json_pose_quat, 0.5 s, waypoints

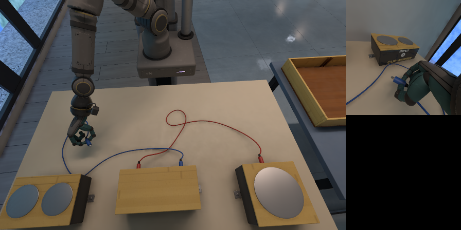R 525 -266 58, 35 25 -90, 55 -84 -2, 4, tips 15 27 90, 16 48 92, 6 38 53. Base. Camera 752 55 610, -51 1 -86, 5 100 -2
{"arm": {"position": [0.525, -0.266, 0.058], "rotation": [0.073, -0.935, -0.277, -0.208], "gripper": 0.004, "thumb": [0.015, 0.027, 0.090], "index": [0.016, 0.048, 0.092], "middle": [0.006, 0.038, 0.053]}, "base": [0.000, 0.000, 0.000]}

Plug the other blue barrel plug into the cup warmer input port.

{"arm": {"position": [0.574, -0.356, 0.040], "rotation": [0.006, -0.976, -0.019, -0.216], "gripper": 0.000, "thumb": [0.016, 0.034, 0.087], "index": [0.017, 0.040, 0.088], "middle": [0.006, 0.037, 0.054]}}
